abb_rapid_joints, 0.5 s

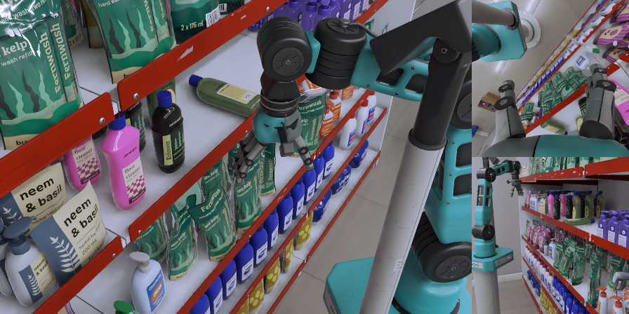R joints -83 5 77 -1 98 -5, 65 361 612, 0 1 -100, 3 100 1, 106, tips 0 -64 122, 19 62 123, 0 62 123, -19 62 123. Camera -569 558 1188, 75 -16 -64, -20 -98 0
MoveAbsJ [-82.8,4.5,76.9,-0.5,97.8,-4.9], vmax, fine, tool0;
g_MoveTo 105.9;
Set_thumb [0.0,-63.8,121.9];
Set_index [19.3,62.4,123.3];
Set_middle [0.0,62.4,123.3];
Set_ring [-19.3,62.4,123.3];

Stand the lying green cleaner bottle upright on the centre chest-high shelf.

MoveAbsJ [-68.7,0.5,88.2,2.9,79.9,4.9], vmax, fine, tool0;
